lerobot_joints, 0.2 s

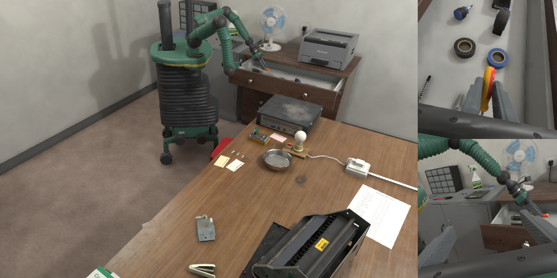R joints 54 50 5 123 52 84 4, 343 -202 955, 24 96 -13, 97 -24 7, 110. L joints 24 71 36 87 140 -2 -17, 672 88 771, 50 -40 -77, -62 -79 0, 18. Torso joints 619. Base. Camera -3 -2344 1785, 6 81 -58, 100 -8 -1
{"right_j1.pos": 54.5, "right_j2.pos": 50.0, "right_j3.pos": 5.2, "right_j4.pos": 122.9, "right_j5.pos": 51.9, "right_j6.pos": 84.1, "right_j7.pos": 4.2, "right_grip.pos": 100, "left_j1.pos": 24.5, "left_j2.pos": 71.5, "left_j3.pos": 36.1, "left_j4.pos": 86.6, "left_j5.pos": 140.0, "left_j6.pos": -1.7, "left_j7.pos": -17.3, "left_grip.pos": 16, "t1.pos": 619.5, "forward.pos": 0.0, "left.pos": 0.0, "turn_left.pos": 0.0}

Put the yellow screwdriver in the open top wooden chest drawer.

{"right_j1.pos": 54.5, "right_j2.pos": 50.1, "right_j3.pos": 5.2, "right_j4.pos": 122.8, "right_j5.pos": 51.8, "right_j6.pos": 84.1, "right_j7.pos": 4.2, "right_grip.pos": 100, "left_j1.pos": 20.9, "left_j2.pos": 79.7, "left_j3.pos": 35.5, "left_j4.pos": 77.5, "left_j5.pos": 138.1, "left_j6.pos": -1.8, "left_j7.pos": -17.4, "left_grip.pos": 11, "t1.pos": 619.5, "forward.pos": 0.0, "left.pos": 0.0, "turn_left.pos": 0.0}
